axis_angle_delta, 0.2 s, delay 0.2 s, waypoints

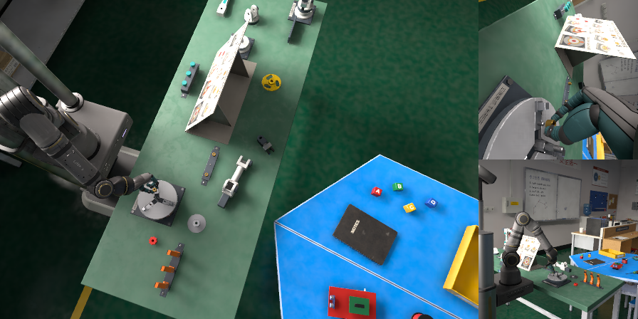R 399 -72 74, 39 -17 -91, 40 92 0, 3, tips 13 28 105, 13 50 106, 6 37 57. Base. Camera 789 -223 1212, -10 30 -95, 95 31 0

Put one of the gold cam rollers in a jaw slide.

position: -0.1 0.1 -1.4; rotation: 0.99 -0.12 -0.01 0.9; gripper: 0.0; thumb: 0.1 0.6 -0.1; index: 0.1 -0.6 -0.1; middle: 0.0 0.0 0.0
base: 0.1 0.0 0.0
